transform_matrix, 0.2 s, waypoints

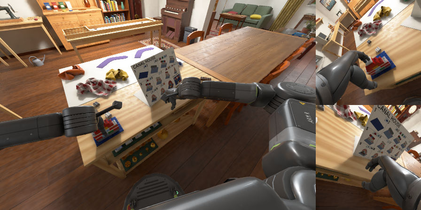R 467 -184 133, 0 0 -100, 99 17 0, 42, tips 15 18 124, 24 75 126, 6 75 125, -10 40 66, -21 39 60. L 389 169 159, 2 1 -100, -91 -42 -2, 76, tips 15 -1 124, 24 -92 126, 6 -93 126, -10 -40 66, -21 -39 60. Base. Head -13 46. Camera 95 -19 586, 64 -16 -75, -23 -97 1
right matrix: -0.167 0.986 0.002 0.467 0.986 0.167 -0.004 -0.184 -0.005 0.001 -1.000 0.133; gripper: 0.042; thumb: 0.015 0.018 0.124; index: 0.024 0.075 0.126; middle: 0.006 0.075 0.125; ring: -0.010 0.040 0.066; little: -0.021 0.039 0.060
left matrix: 0.421 -0.907 0.017 0.389 -0.907 -0.420 0.011 0.169 -0.003 -0.020 -1.000 0.159; gripper: 0.076; thumb: 0.015 -0.001 0.124; index: 0.024 -0.092 0.126; middle: 0.006 -0.093 0.126; ring: -0.010 -0.040 0.066; little: -0.021 -0.039 0.060
base: 0.000 0.000 0.000
head: -0.234 0.803

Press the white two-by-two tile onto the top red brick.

right matrix: -0.167 0.986 0.002 0.468 0.986 0.167 -0.005 -0.184 -0.005 0.001 -1.000 0.133; middle: 0.006 0.074 0.125; little: -0.021 0.039 0.059
left matrix: 0.423 -0.906 0.002 0.390 -0.906 -0.423 0.004 0.170 -0.003 -0.004 -1.000 0.166; gripper: 0.077; index: 0.023 -0.092 0.126; middle: 0.007 -0.094 0.128; ring: -0.010 -0.040 0.067; little: -0.021 -0.040 0.059
